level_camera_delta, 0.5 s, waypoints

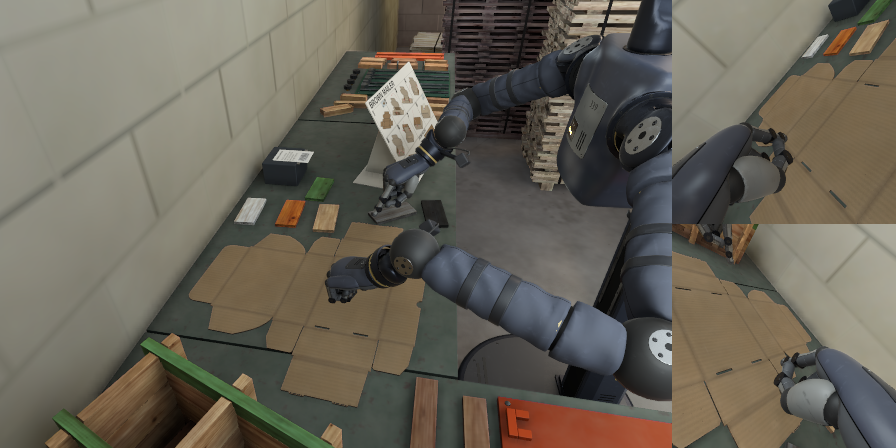R 122 605 916, -18 98 -6, -94 -19 -29, 0, tips 34 78 95, 28 106 124, 6 40 64, -10 38 59, -22 37 55. L 5 599 596, -10 99 7, 81 12 -57, 0, tips 32 -78 94, 28 -106 124, 5 -40 64, -10 -38 59, -22 -38 54. Base. Camera 1528, -2 58 82, 100 4 0

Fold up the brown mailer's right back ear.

R494593506497486507500t500500500i501504497m500500500r500500500l500500500 L498567426509532509500t500500500i500496497m500500500r500500500l500500500 B500500500
